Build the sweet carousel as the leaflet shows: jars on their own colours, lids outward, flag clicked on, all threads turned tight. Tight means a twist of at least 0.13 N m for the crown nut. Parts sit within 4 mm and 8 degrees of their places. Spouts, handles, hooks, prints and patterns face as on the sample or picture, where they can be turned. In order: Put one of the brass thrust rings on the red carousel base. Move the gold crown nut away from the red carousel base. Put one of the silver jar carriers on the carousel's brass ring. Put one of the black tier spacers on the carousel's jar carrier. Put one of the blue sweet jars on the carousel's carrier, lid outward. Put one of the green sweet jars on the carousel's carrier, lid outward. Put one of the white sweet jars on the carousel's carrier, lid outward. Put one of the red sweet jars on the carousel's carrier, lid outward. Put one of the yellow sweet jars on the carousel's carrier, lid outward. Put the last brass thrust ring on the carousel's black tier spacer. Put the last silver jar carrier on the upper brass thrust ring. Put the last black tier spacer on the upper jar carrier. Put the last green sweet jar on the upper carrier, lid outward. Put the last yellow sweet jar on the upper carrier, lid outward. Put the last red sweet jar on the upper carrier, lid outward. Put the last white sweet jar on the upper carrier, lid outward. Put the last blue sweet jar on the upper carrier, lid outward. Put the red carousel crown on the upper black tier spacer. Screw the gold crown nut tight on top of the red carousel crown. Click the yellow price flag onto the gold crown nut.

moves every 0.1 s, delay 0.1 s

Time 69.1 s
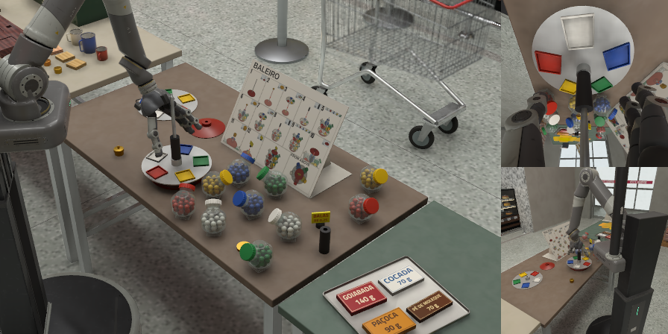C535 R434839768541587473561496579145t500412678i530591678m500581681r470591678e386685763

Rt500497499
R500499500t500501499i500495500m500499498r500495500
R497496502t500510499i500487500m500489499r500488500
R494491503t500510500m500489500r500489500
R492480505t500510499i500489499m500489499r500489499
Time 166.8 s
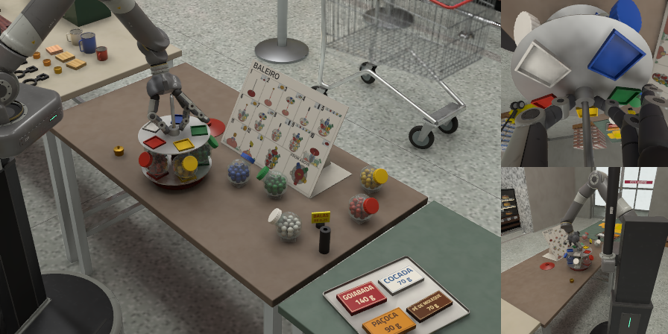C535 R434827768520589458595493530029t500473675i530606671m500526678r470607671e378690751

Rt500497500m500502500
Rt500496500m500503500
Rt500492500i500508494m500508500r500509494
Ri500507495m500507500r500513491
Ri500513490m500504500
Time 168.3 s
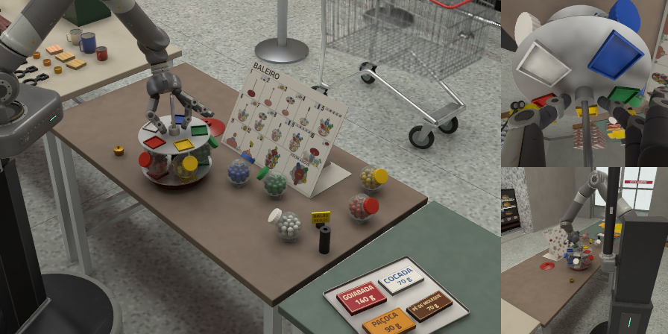C535 R434826769520589458595493530047t500464675i530620661m500534678r470625657e377689751

R496475509
R497463506
R498455502
R500450500
R500448499
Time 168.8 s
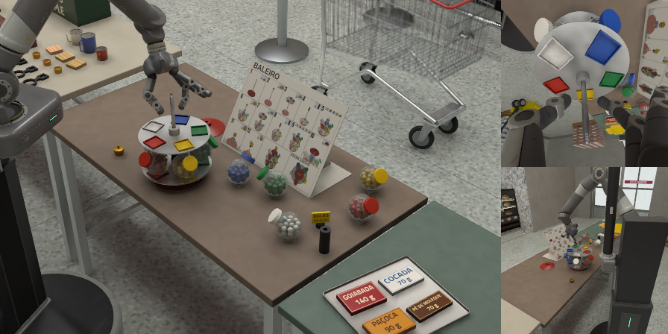C535 R433805772520589459595492530047t500464675i530621661m500534678r470625657e367679746

R500449500
R500452500
R500459500
R500468500
R501478500
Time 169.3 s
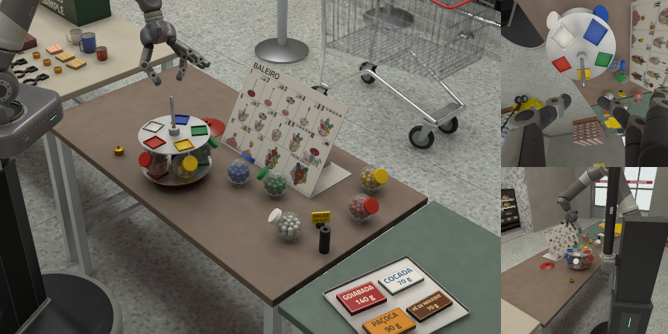C535 R433780772520589459595492530047t500464675i530621661m500534678r470625657e357671740

R501487500
R500495500
R500499500
hold
hold
hold
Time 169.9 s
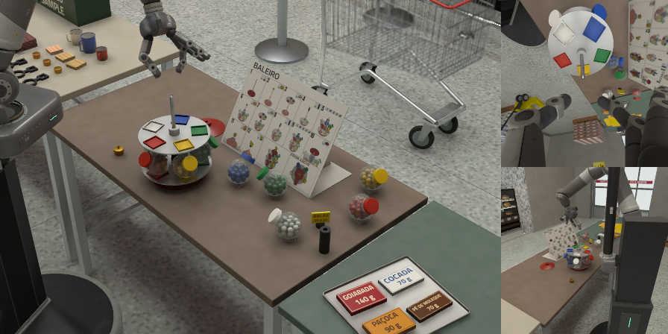C535 R433777772520589458595493530047t500464675i530621661m500534678r470625657e356671739

hold
B502500500
B507500498
B515500496
B524500493
B532500491
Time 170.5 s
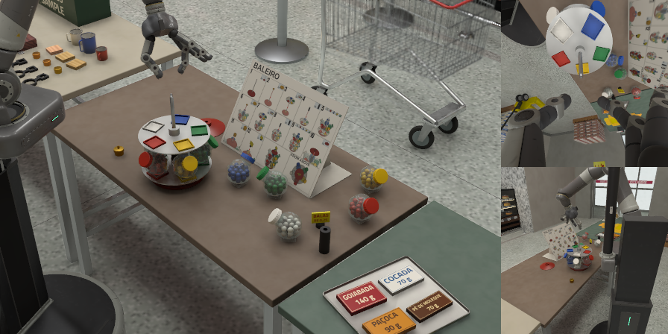C535 R437777769520588458595492529047t500464675i530621661m500534678r470625657e362671736

B538500489
B544499487
B551499485
B556499485
B560499484
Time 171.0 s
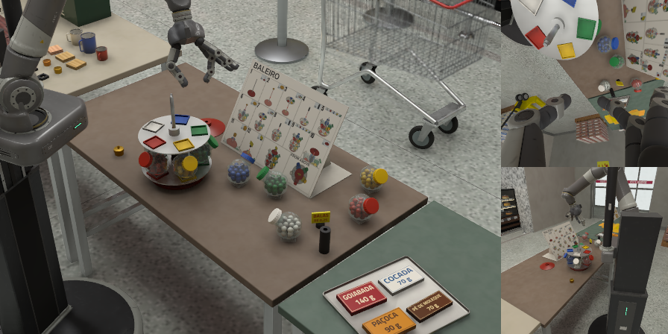C535 R461777752518589457597492524047t500464675i530621661m500534678r470625657e386671722

B564499482
B567499481
B568499480
R500500499 B569499480
B569499480
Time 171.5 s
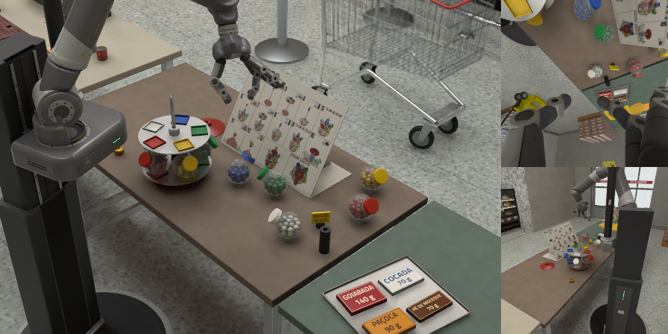C535 R496777724514589456598493517047t500464675i530621661m500534678r470625657e419671699

B568499480
R500500499 B565499481
B563499482
B559499483
B554499484
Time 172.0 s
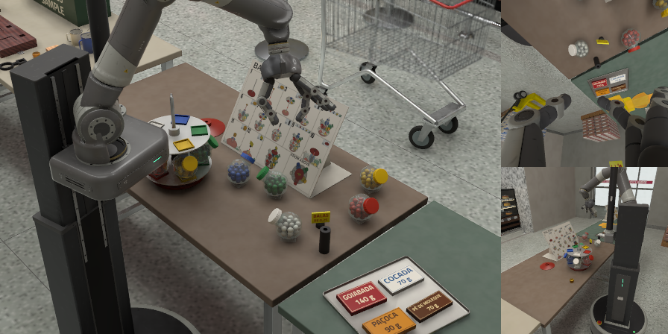C535 R529777693511589455599493510047t500464675i530621661m500534678r470625657e449671675

B548499486
B542499488
B536499490
B529499493
B520499496
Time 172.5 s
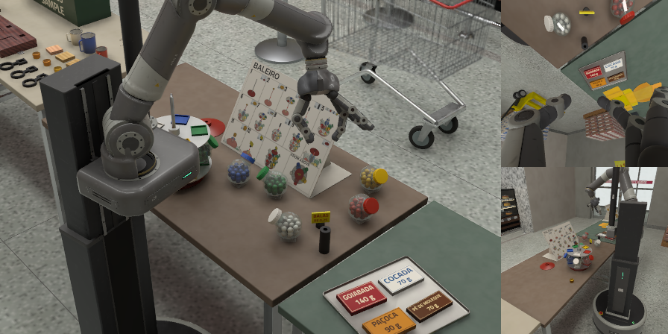C535 R548777673509589455600493505047t500464675i530621661m500534678r470625657e465671661

R498499502 B513500498
R498499502
B500500503
B499500510
B500500520
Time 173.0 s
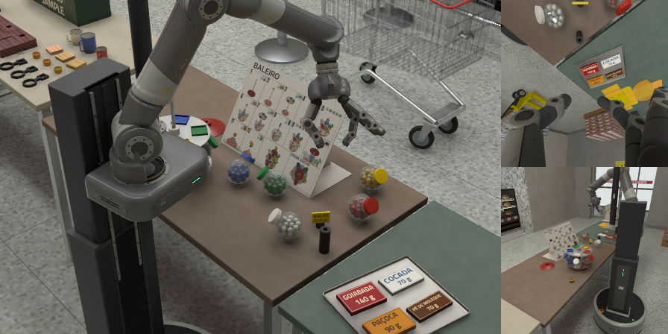C535 R552777669509589455600493505047t500464675i530621661m500534678r470625657e470671657

B500500529
R500500501 B500500537
B500500544
B500500551
B500500557
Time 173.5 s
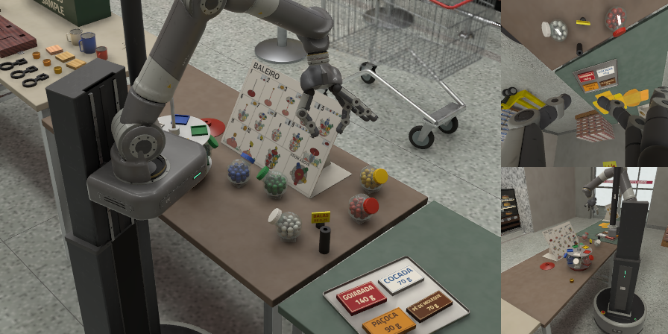C535 R549777688515589456598493519047t500464675i530621661m500534678r470625657e468671666

B500500563
R499500501 B499500568
B499500572
B500500576
B500500578
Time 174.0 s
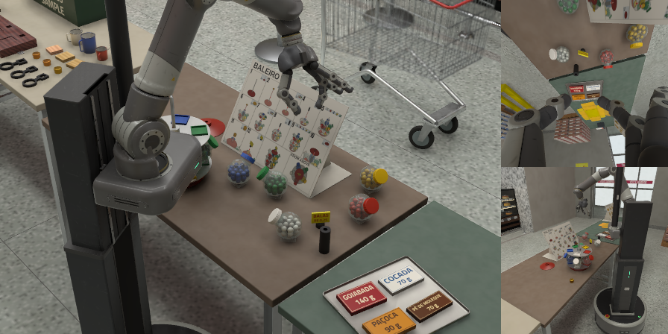C535 R535777722526589461590493543047t500464675i530621661m500534678r470625657e463671680

B500500580
B500500580
B500500580
B500500579
B500500577
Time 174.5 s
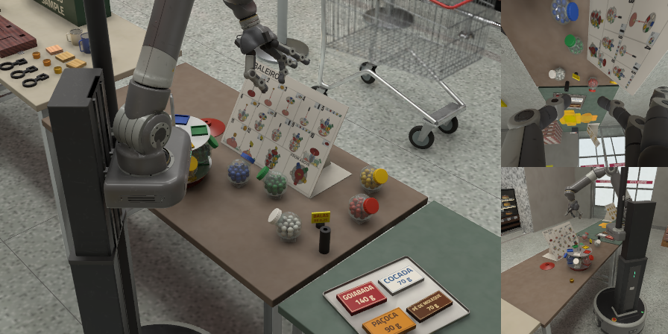C535 R508777756536589471572493569047t500464675i530621661m500534678r470625657e452671694

B499500574
B499500570
B500500565
B500500560
B500500554
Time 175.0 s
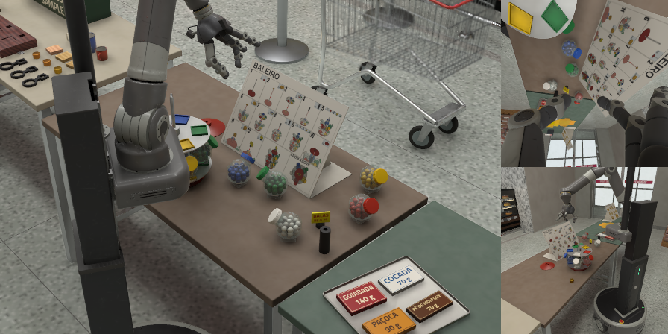C535 R479777776543588481553493584047t500464675i530621661m500534678r470625657e442671702

B500500547
B500500540
R502500500 B500500532
B500500524
R501500499 B500500516
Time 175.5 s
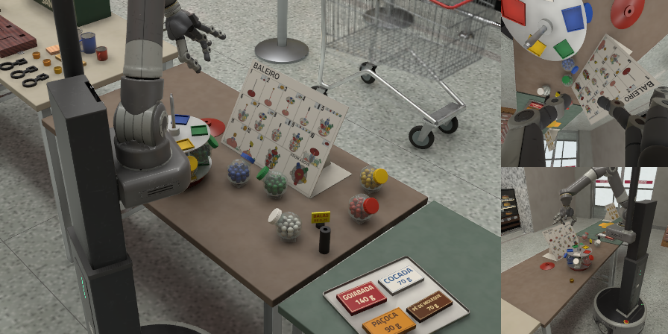C535 R457777786545588489538493592047t500464675i530621661m500534678r470625657e434671706

R501500499 B500500507
hold
hold
hold
hold
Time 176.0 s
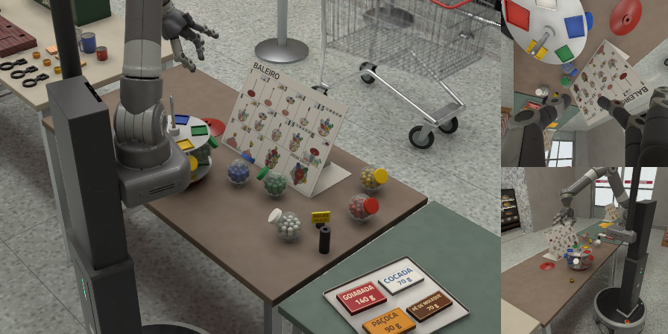C535 R454777787545589490535493593047t500464675i530621661m500534678r470625657e432671706

R503502496i500504496m500499500
R508505490500501500500t500504500i500503497m500494499r500498502
R515509482500503500500t500501500i500504496m500499500r500500501
R521513475500504501500t500504500i500504497m500494499r500498501
R527518468500504501500t500499501i500505496m500502501r500500499
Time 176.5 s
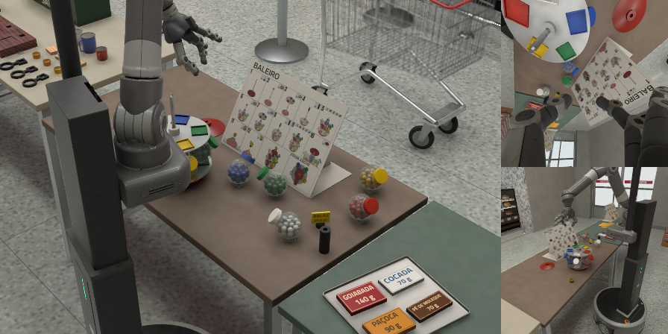C535 R459780781545589489538493592042t500466675i530620661m500531678r470625657e434669703

R532521461500505500500i500505496r500502498
R534522459500506500500r500503497
R534522458500506501500r500503497
R534522458500506501500r500503497
R534522458499505501500r500503497
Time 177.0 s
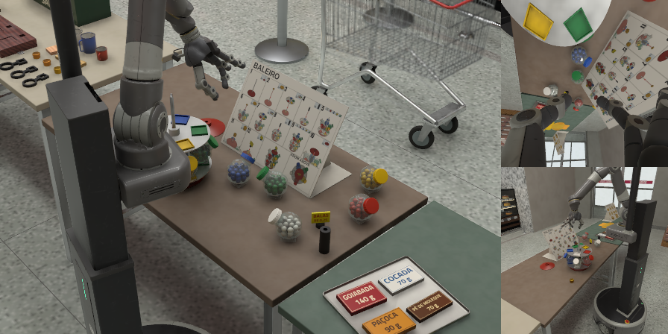C535 R477792759543589484547493588044t500465676i530625657m500533678r470619662e438666695

R534522458499506501500r500503497
R534523459500506500500
R535523459500505500500r500507494
R535522458500505500500
R534522458500506500500r500507493
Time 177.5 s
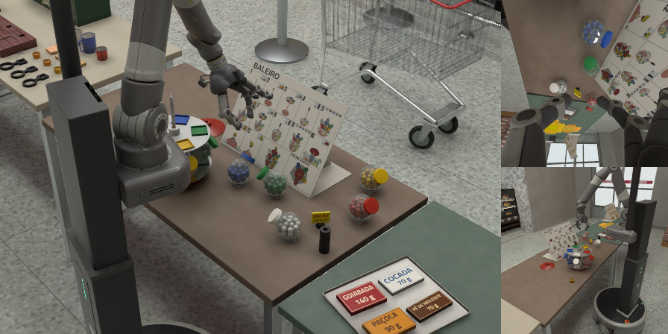C535 R494804738540589479555495583044t500465676i530625657m500533678r470618663e443666693

R534523458500506500500r500503497
R534523458500506501500r500502498
R534522459500506501500r500503497
R534522459500505500500r500504496
R534522459500505500500
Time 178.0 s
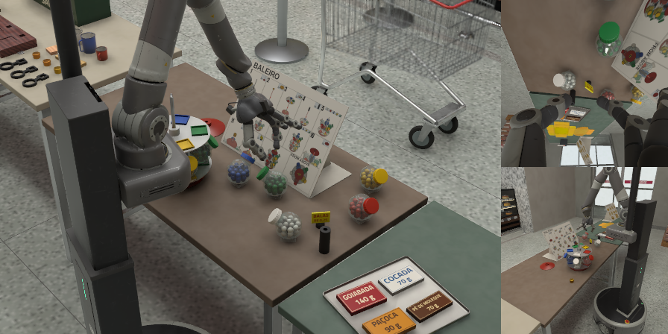C535 R513817715535590475565496576044t500465676i530625657m500533678r470622660e454670695

R534522459500505500500
R535522458500505500500
R535522458500506500500
R534522459500506500500
R534522459500505500500
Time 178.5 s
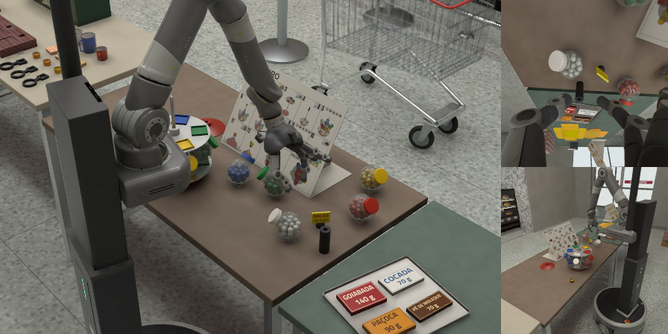C535 R534831689531590471573497568044t500465676i530625657m500533678r470622660e474680698

R533521460500505499500
R529518466500505499500
R524514473501504500500
R516510481
R509506488500501499500
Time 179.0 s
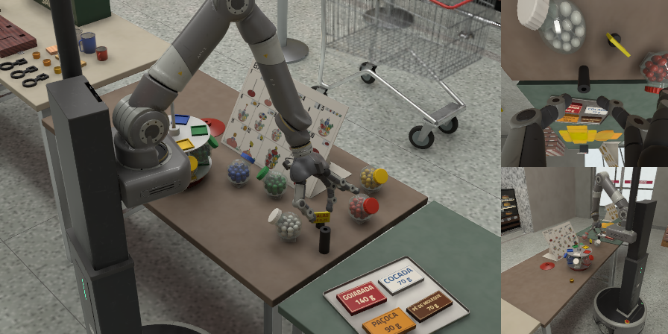C535 R548841671528591469579497561044t500465676i530625657m500533678r470622660e487688695

R504502496
hold
hold
hold
hold
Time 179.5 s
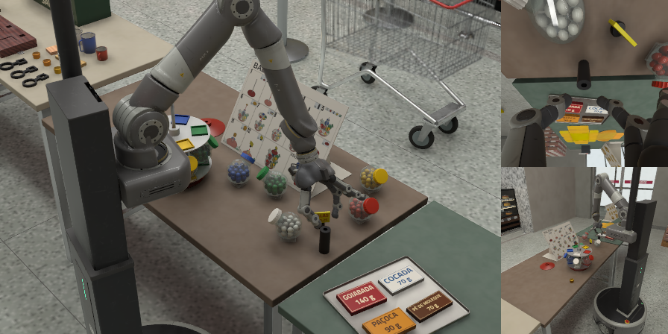C535 R551842668528591468580496560044t500465676i530625657m500533678r470622660e489690695

hold
hold
R500500500
R500500501
hold
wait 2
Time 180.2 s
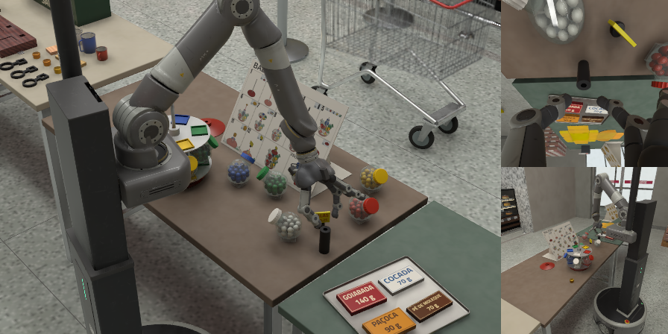C535 R551842668528590468580496560044t500465676i530625657m500533678r470622660e489690695

R500504500
R500508500
R501515501
R501520502
R500522501
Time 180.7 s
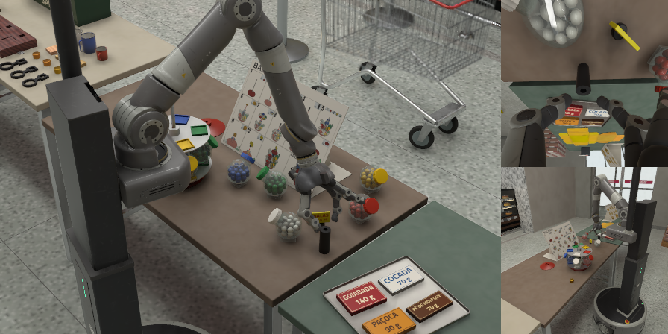C535 R551847668528591468580496560044t500465676i530625657m500533678r470622660e491694698

R500521501
R500515499
R500509500
R500504500
hold
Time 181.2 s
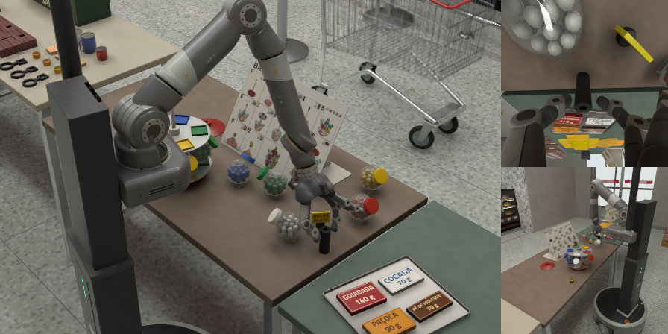C535 R551856668528591468580496560044t500465676i530625657m500533678r470622660e494703707

hold
hold
R500500500
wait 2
Rt500505500m500495500r500503497
Rt500506500m500494500
Rt500506500m500494500
Rt500506500m500494500
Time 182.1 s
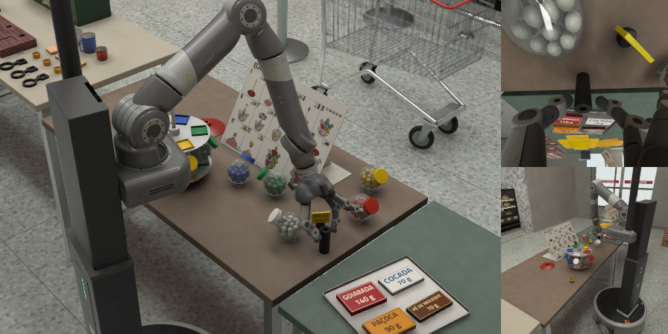C535 R551856668528590468580496560038t500468676i530625657m500529678r470621660e494704707

Rt500506500m500494500
Rt500506500m500494500
Rt500503499m500496499
Rt500508497i500496504m500487495r500501499
Rt500513495i500493506m500479492r500497502
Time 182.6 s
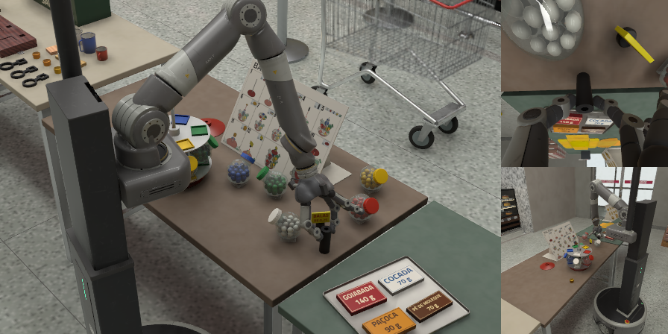C535 R551856668528590468580496560027t500474677i530625657m500524679r470621660e494704707

Rt500515494i500493506m500478491r500494505
R500499500t500516494i500492506m500477491r500493505
R500494500t500515495i500492506r500495503
R500488500i500492506r500496503
R500477500i500492505r500493504e497475471
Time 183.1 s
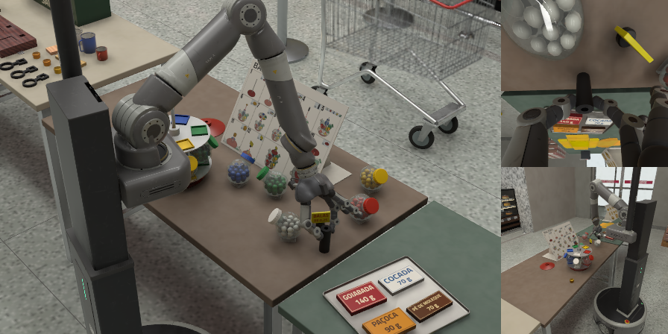C535 R551855668528590468580496560024t500475676i530614665m500522678r470611668e493703706

R499467500i500492505e492467464
R497464501i500493504r500497502e486467469
R492465507i500493504r500495502e481470476
R482466516e474471485
R472467524i500495502r500497502e467472492
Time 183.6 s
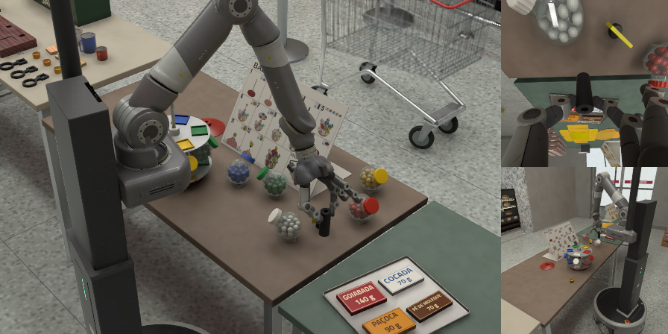C535 R549838670529590468579496561024t500475676i530603673m500522678r470604672e487687692

R465470530r500495502
R461473533i500497501r500496502
R461475534i500496501r500498501
R460475534r500498501
R459475534
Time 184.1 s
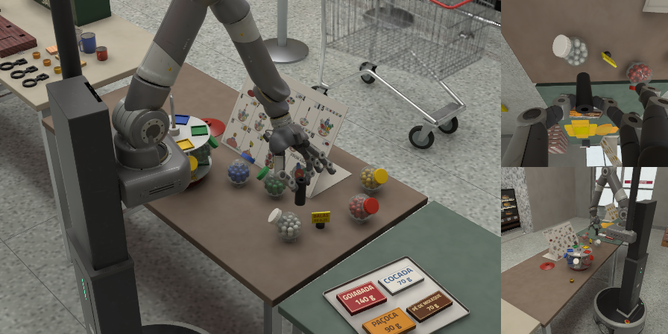C535 R529820688529590469579496561024t500475676i530595676m500522678r470597675e463670688

R460476534
R460476535
R460476535
R460476535
R460476535
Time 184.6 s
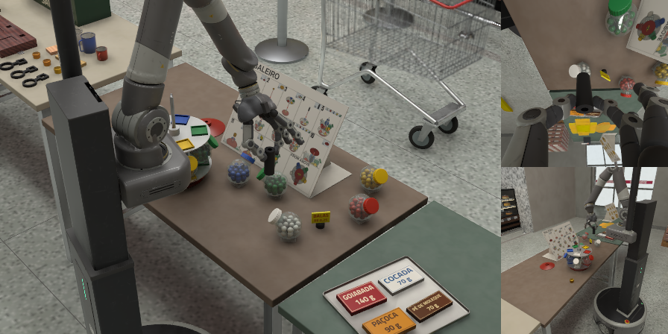C535 R506806707529590468579496561024t500475676i530594676m500522678r470595676e446664684

R460476535
R460476535
R460476535
R460475535
R460475535
